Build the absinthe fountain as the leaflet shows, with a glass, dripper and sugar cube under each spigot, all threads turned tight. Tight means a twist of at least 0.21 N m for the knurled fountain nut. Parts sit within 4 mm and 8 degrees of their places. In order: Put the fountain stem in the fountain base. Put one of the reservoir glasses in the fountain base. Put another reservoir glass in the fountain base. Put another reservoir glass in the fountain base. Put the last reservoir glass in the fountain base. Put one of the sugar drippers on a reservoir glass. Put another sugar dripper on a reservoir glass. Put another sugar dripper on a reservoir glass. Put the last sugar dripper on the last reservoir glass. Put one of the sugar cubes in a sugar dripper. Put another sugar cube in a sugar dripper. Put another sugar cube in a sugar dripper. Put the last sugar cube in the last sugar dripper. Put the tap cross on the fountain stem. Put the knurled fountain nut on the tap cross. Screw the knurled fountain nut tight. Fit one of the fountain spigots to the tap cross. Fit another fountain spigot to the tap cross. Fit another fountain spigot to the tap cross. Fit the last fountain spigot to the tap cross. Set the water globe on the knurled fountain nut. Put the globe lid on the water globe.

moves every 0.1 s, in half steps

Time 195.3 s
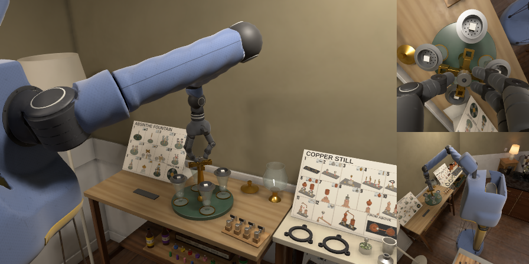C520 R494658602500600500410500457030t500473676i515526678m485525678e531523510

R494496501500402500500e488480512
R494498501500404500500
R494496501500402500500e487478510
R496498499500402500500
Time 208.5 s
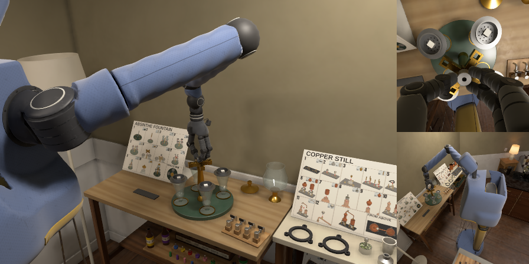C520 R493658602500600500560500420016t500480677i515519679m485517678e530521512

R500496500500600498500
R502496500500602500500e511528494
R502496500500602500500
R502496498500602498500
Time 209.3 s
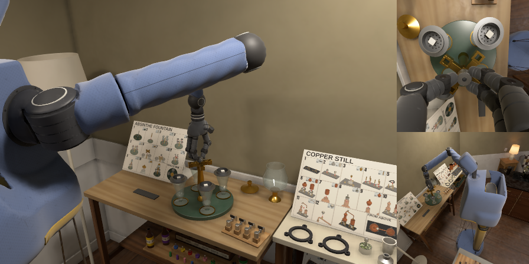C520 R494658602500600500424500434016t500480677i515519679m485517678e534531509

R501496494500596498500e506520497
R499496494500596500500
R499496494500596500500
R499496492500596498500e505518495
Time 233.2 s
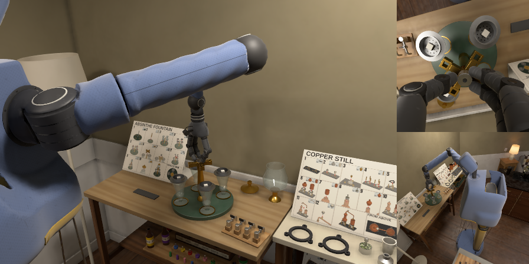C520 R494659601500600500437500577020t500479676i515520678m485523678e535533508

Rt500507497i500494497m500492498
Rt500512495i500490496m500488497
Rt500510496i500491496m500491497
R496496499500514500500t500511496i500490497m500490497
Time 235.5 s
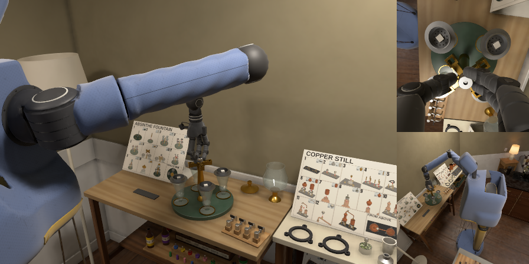C520 R492659601500600500550500586018t500478675i515509674m485528678e536540507

Rt500495501i500522503m500501499
Ri500521504m500497500
Ri500510502m500496500
R494480499i500499501
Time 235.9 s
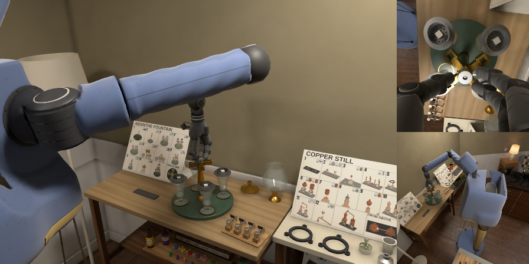C520 R494659600500600500551500586034t500473676i515533679m485527678e537540506

R492454499500498500500i500494500m500498500e494460499
R512446484500476500500i500493499e500442478
R542456459500446500500e514458449
R566476434500428500500e528482422
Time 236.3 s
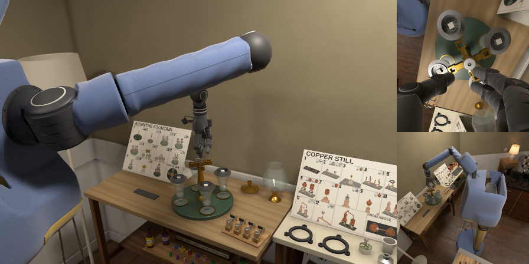C520 R497650597500600500534500594030t500473676i515526678m485526678e538530501

R579492424500424500500i500499500e532496412
R578508418500422500500e530508412
R565528414498422500500e530526412
R550546411498424500500e528542414
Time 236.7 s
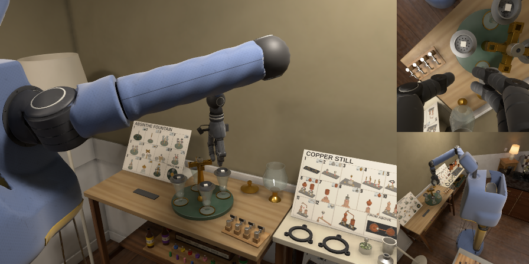C520 R515654577500600500470500595030t500473676i515526678m485526678e544531480

R534564409500430498500e525544417
R523576407500434498500e520542424
R514584411500438500500e515542433
R508590416500440500500
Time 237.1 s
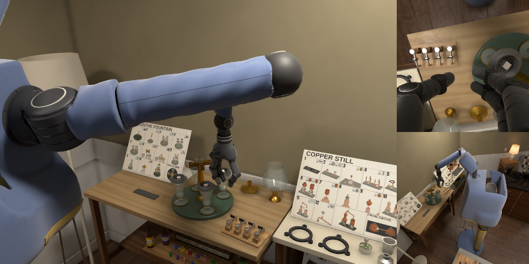C520 R521671558500600500429500570030t500473676i515526678m485526678e549540464

R504592424500440500500
R503590435500442500500
R500582453500448500500e506550473
R499570468502456500500e504560475
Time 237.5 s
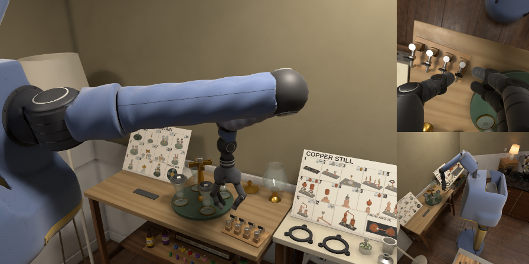C520 R521690546500600499407500536030t500473676i515526678m485526678e550550456

R499552484502472500500e503554483
R499536494502486498500e502538489
R498514498
hold
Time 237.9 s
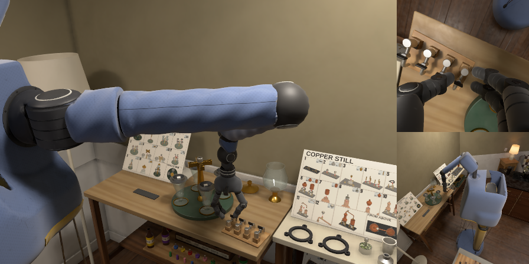C520 R522697544501600500403500526030t500473676i515526678m485526678e550558454

R496494501500500500500
hold
hold
hold
R497502494t500501500i500498500m500498500
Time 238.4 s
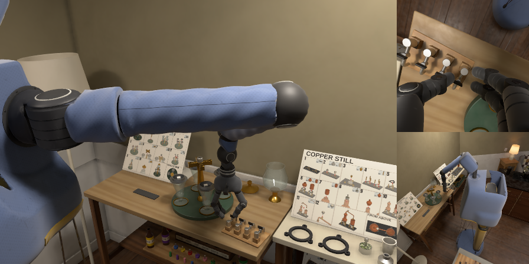C520 R522697544500600500403500526030t500473676i515526678m485526678e550557454

R497508492t500504500i500495500m500495500
R497514494
R497516496t500504500i500495500m500495500
R498516498t500504500m500496500
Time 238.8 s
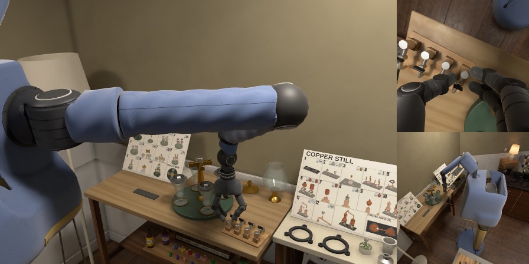C520 R522701544500600500403500526021t500477676i515521678m485521678e550559455

R498514498t500504499i500497499m500497499
R496512499t500502500i500499500m500499500
R498510498t500504499i500496499m500496499
R498508498t500500501i500500501m500500501
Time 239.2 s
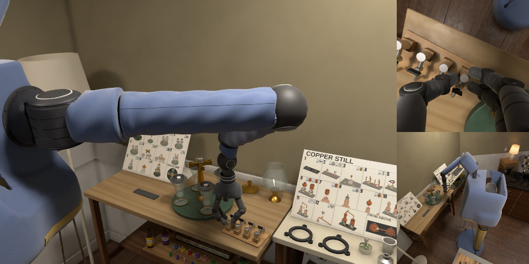C520 R522704544500600500403500526015t500481676i515518678m485518678e550560456

R498508498t500503499i500497499m500497499
R498506498t500498501i500501501m500501501
R498504498m500501500
Rt500498501
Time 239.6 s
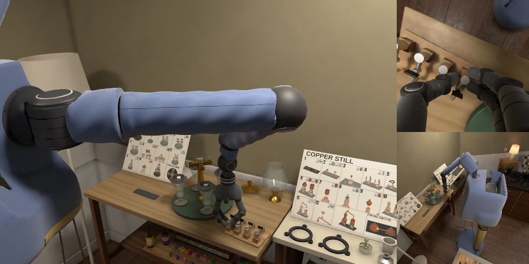C520 R522706543500600500403500526014t500481676i515518678m485518678e550561456

hold
hold
Rt500505500i500494500m500495500
R496496501
Rt500505500
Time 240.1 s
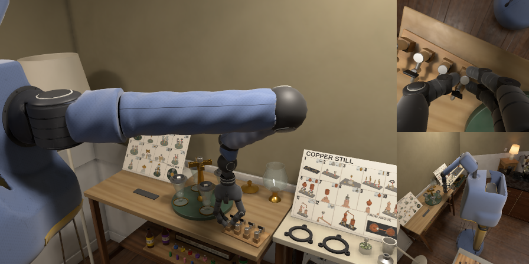C520 R522706544500600500403500526009t500483677i515515678m485516678e550561457

Rt500502500i500494500m500495500
Ri500499500m500499500
Rt500506497i500495497m500496498
Rt500512495i500492496m500492496
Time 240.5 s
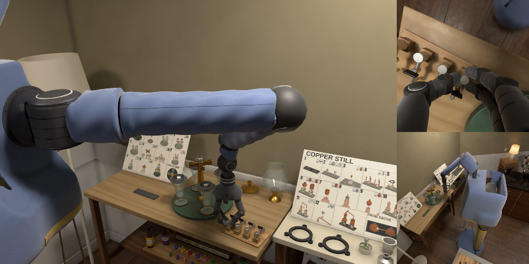C520 R522706544500600500403500526007t500484677i515512679m485514678e550561457

Rt500515493i500489495m500489495
hold
Ri500492497m500489496
R498484498
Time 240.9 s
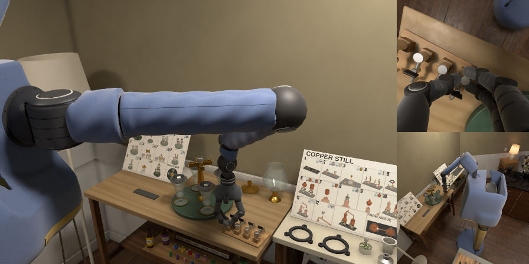C520 R522706544500600500403500526002t500487676i515509677m485513678e550561457

R498464498
R496446503500502500500m500488495
R495436507500506500500e502480489
R490426524500514500500e499476506
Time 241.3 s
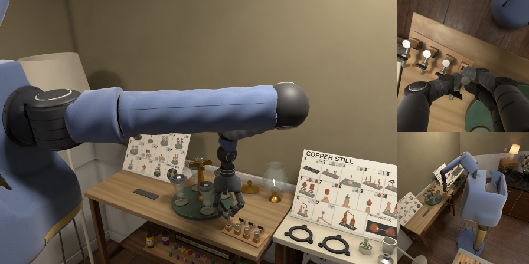C520 R521695545500600501404500529002t500487675i515509677m485513678e550558453

R484416549500522500500e497472531
R477410571498526500500e497466553
R475412583498526500500
R472414590500528500500
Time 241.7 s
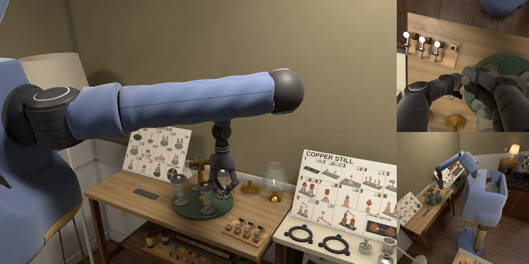C520 R517676560500600501412500547002t500487675i515509677m485513678e550551463

R471418592500528500500
R471418592498526500500e482464586
R471420594498526498500e477464593
R471426594500526498500e475468585
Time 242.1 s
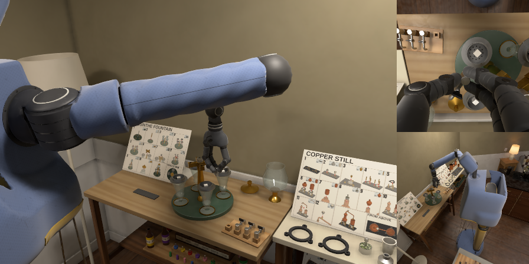C520 R511660581500600500423500563002t500487675i515509677m485513678e546544480

R471428594500526500500e473466581
R472436588500526500500e469460580
R476448575500524500500e467448570
R479470558500520498500e467446560
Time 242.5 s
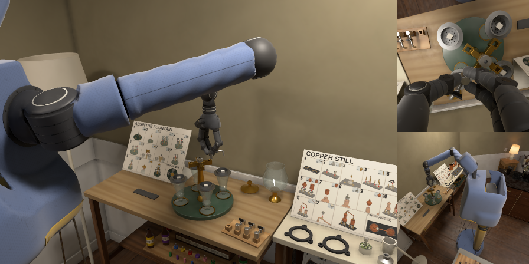C520 R507648599500600500436500577002t500487675i515509677m485513678e540534497

R486492539502514498500e475466545
R491504520502510500500e488492524
Rt500512495i500494498m500487495
hold
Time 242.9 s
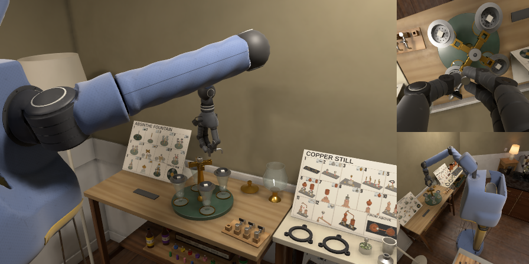C520 R506649603500600500441500580002t500487675i515509677m485513678e536529503

hold
R496496499
R494504501500496500500
R494514501500490500500
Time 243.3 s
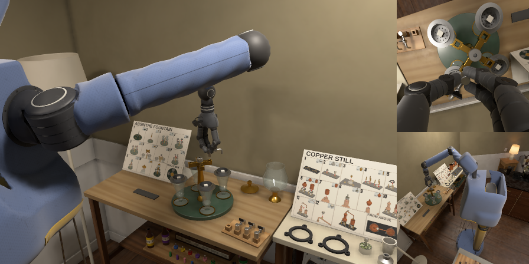C520 R505650603500600500439500579002t500487676i515509677m485513678e536529504

R494520501498490498500
R496518499
R496514499500498500500
R498510498
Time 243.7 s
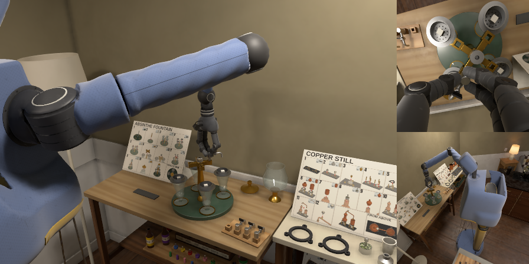C520 R505654603500600499436501577002t500487676i515509677m485513678e536531505

R496504499
R496500499
hold
hold
hold
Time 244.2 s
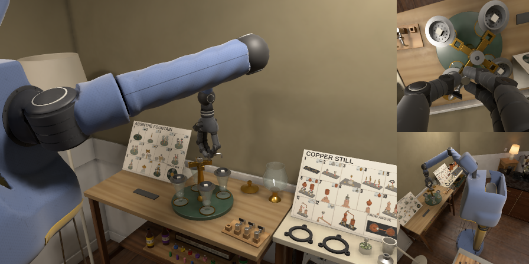C520 R505655603500600499436500577002t500487676i515509677m485513678e536532505

R498508498
R498520498
R498516498
hold
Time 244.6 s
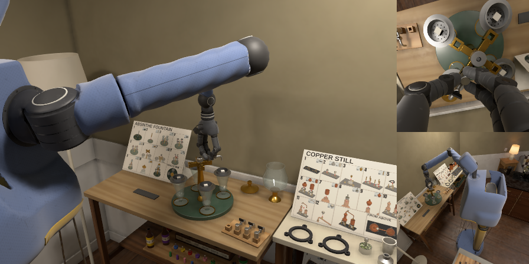C520 R505658603500600499436500577002t500487676i515509677m485513678e536534506

hold
Rt500509497i500496499m500490496
Rt500503499i500499500m500497499
Rt500499500i500501500m500501500
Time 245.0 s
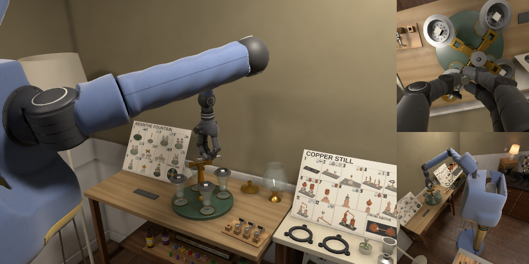C520 R505658603500600499436500577003t500486676i515509677m485513678e536534506

Rt500498500i500502500m500502500
Rt500497500i500504500m500504500
Rt500496500i500505500m500504500
R496498499t500495500i500510501m500505500
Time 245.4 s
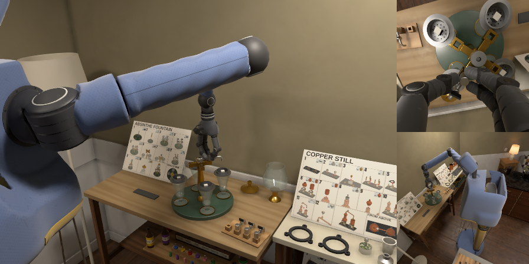C520 R505658603500600499436500577011t500482676i515513677m485517678e536534506

Ri500510501
Rt500498500i500506501m500502500
hold
R498492498i500501500
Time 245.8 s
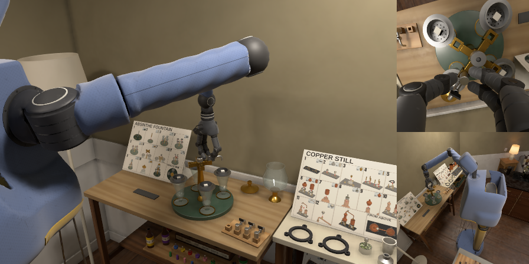C520 R505658603500600499436500577018t500479676i515520678m485520678e536534506

R498470498
R497448494e500476490
R504444475500490500500i500499500e507472470
R514460451500480500500i500499500e517484453
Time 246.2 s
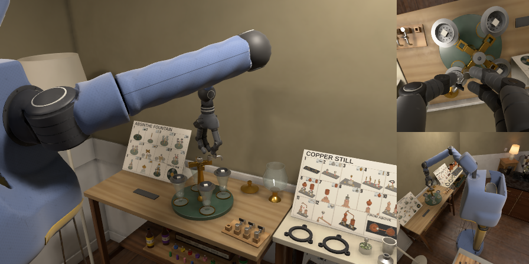C520 R506650601500600500434500575019t500479676i515520678m485520678e537529502

R527498420500476500500e529506428
R536536399500474500500e536526413
R537562393498472500500e536538411
R536566397500474500500e530540414
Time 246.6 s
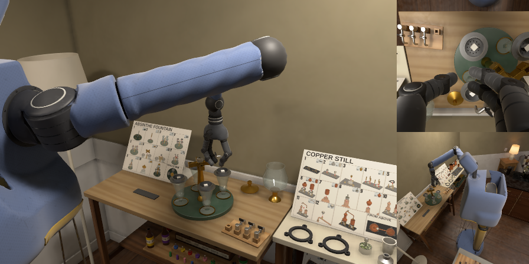C520 R514658579500600500419500559018t500479676i515520678m485520678e543533484

R534570399500476500500e527544415
R534572399500478500500e524544411
R532572399500478500500e520544412
R534574399500476500500e516544412
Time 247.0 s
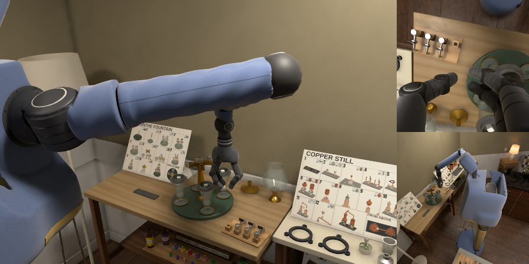C520 R522674558500600500410500544018t500479676i515520678m485520678e548541465

R533572405500478500500
R530572410500480500500
R526568423500480500500e505550432
R519558442500484500500e504554440
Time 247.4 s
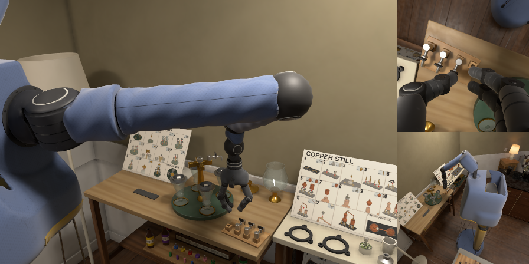C520 R528688542500600500405500531018t500479676i515520678m485520678e550550449

R512550462500490498500e502548463
R505540481502494498500
R499522496
R498502500
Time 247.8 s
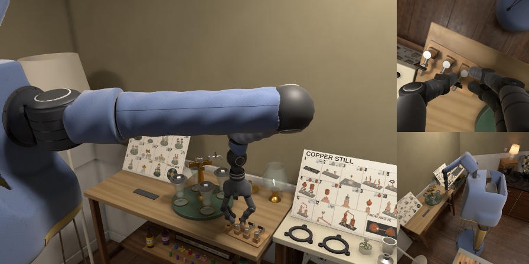C520 R530698537500600500403500526018t500479676i515520678m485520678e550557444

R496496499500500500500
hold
R498500498
R500518500500502500500t500503499i500498499m500497499
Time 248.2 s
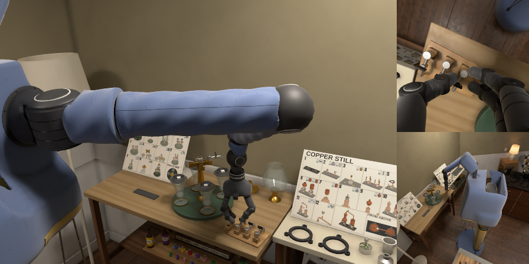C520 R530698536500600500403500526018t500479676i515520678m485520678e550557444

R500536500500504500500t500499500i500501500m500500501e500522510
R498536498t500504499i500497499m500497499
R498528498t500507497i500494498m500495498
R498512498t500510497i500492498m500492497
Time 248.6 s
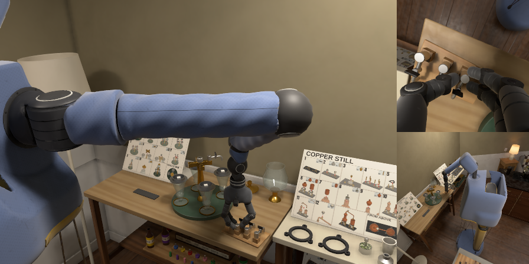C520 R530706537500600500404500527009t500484674i515516677m485516677e550561447

Rt500497501i500502501m500502501
Rt500494503i500504502
Rt500493503i500505502
Rt500497501i500502501
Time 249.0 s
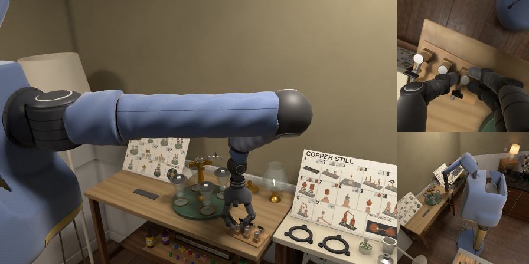C520 R530706536500600500404500527017t500479677i515519678m485519678e550561447

Rt500504500i500496500m500496500
Rt500506500i500495500m500495500
Ri500495500m500495500
R498496500t500505500i500495500m500495500
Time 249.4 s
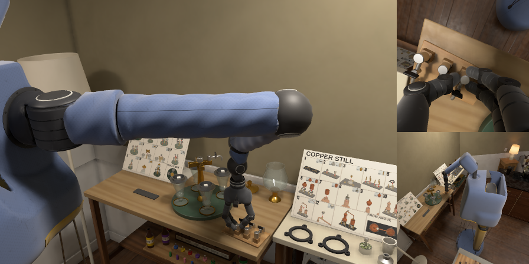C520 R530706536500600500404500527008t500484677i515514678m485515678e550561447

Rt500501500i500495500m500499500
Rt500503499i500498499m500498499
Rt500508496i500494497m500494497
Rt500514494i500491496m500490496
